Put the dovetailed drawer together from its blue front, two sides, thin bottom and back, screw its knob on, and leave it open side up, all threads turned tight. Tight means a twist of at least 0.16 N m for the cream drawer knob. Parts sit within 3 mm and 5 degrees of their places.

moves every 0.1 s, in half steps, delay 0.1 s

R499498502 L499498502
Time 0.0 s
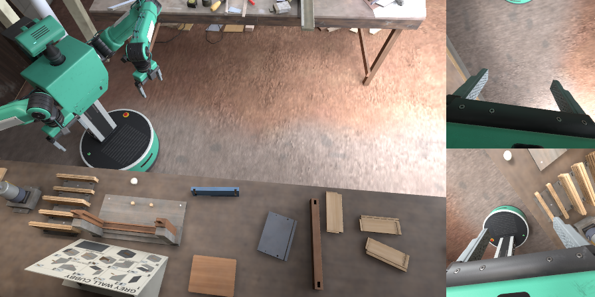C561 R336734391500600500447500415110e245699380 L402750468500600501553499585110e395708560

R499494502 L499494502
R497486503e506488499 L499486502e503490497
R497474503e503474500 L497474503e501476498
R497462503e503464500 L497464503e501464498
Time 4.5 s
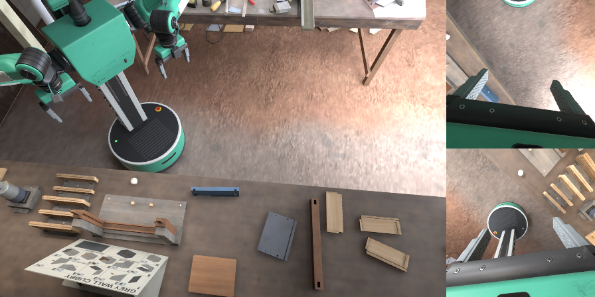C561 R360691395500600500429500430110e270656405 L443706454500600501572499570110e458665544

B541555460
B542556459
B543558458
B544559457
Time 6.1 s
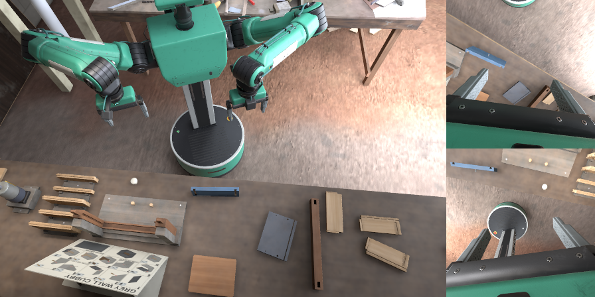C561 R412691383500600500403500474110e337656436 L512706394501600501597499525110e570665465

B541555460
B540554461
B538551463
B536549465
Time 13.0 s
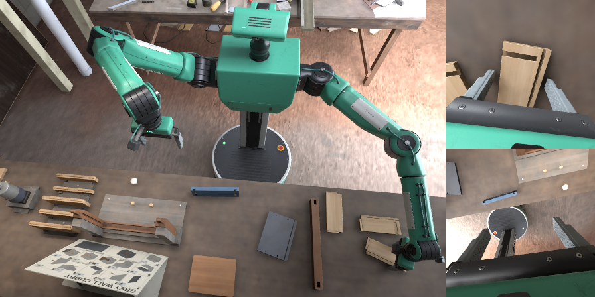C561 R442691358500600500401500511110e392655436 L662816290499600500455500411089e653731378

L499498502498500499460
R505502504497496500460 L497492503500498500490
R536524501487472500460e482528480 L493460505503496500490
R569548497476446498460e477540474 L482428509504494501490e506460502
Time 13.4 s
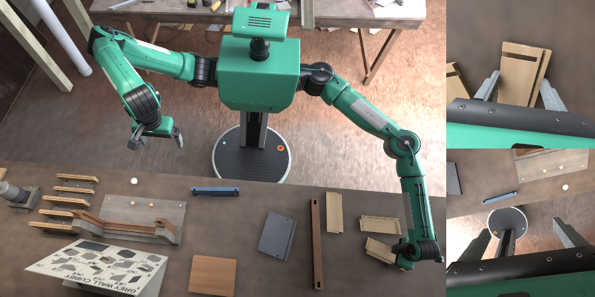C561 R442691359500600500401500510100e392656436 L662817290500600500456500410069e653732378

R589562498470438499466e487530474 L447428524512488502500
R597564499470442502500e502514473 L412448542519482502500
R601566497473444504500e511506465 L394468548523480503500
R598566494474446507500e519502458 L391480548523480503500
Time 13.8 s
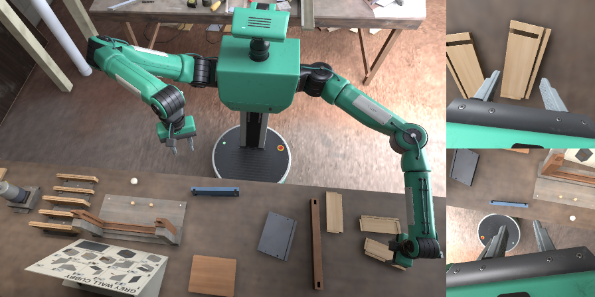C561 R460703358503598481405498470045e390661431 L651804294498600507464506407070e655723379

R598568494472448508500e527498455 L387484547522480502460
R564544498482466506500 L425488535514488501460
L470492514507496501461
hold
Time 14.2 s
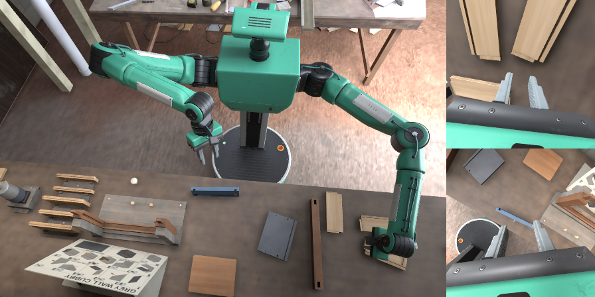C561 R478716357507594467420485441045e394661423 L631801302496598521475519405019e654720378

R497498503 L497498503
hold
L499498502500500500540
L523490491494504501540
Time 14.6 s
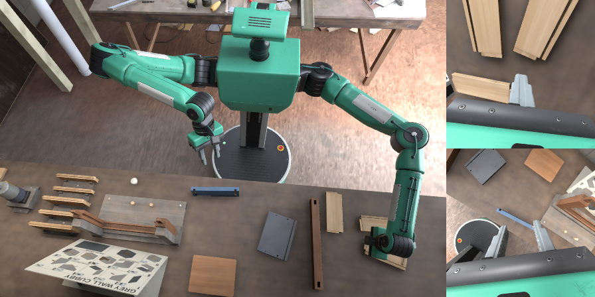C561 R478716357507594466421485441045e394661423 L630801303495598522476520405000e653720378

L561476475486510499540
L590470465480514499540
L600474460480516499540e506500508
L596492462481516498529e498504499
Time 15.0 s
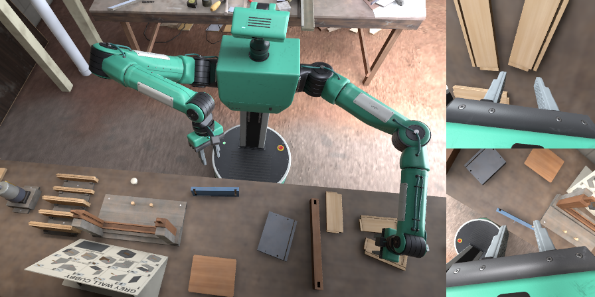C561 R478716357508594467421485441045e394661423 L642797298497599514470512405060e656720380

L589514464480516496500e495512493
L563540474484512497500e491528492
L527560489e486536489
L504554498
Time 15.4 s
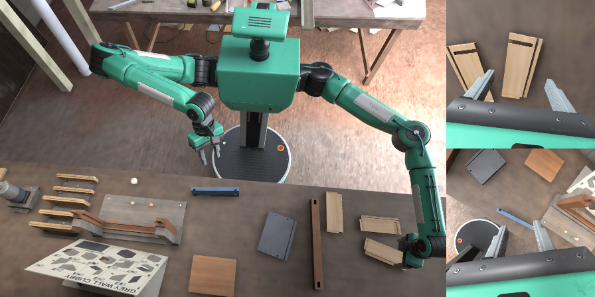C561 R479716357507594467421485441045e394661423 L660800290498600501460501408089e656722380

L499524502
hold
hold
hold
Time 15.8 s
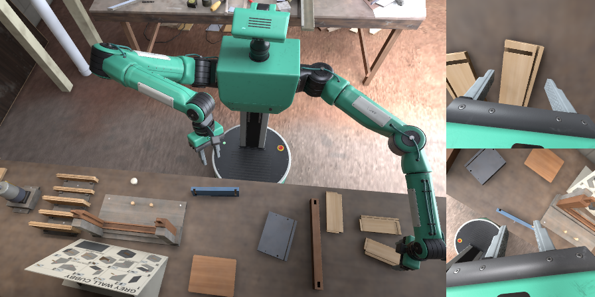C561 R479716357507594467421485441045e394661423 L661808290498600501459500409089e655726379

hold
L496510505500500497500
L496524507
L498534506498500499500
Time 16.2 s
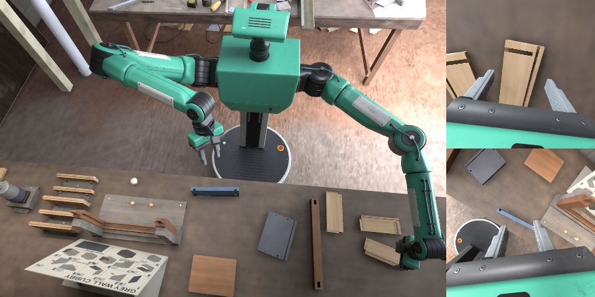C561 R479716357507594467421485441045e394661423 L661808290499600501459500409089e655726379

L499534502
L497528503
L497518503
hold
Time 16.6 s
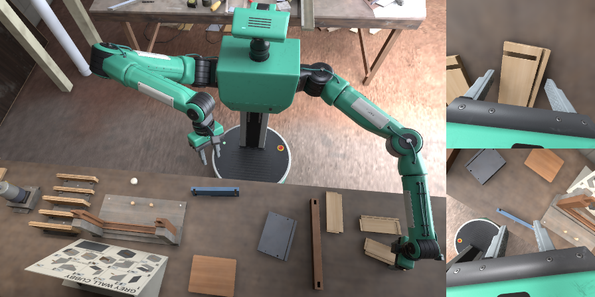C561 R479716357507594467421485441045e394661423 L661816290500600500459500409089e654730378

hold
L499496502498500499460
L499498502500500500460
L499496502500500500460
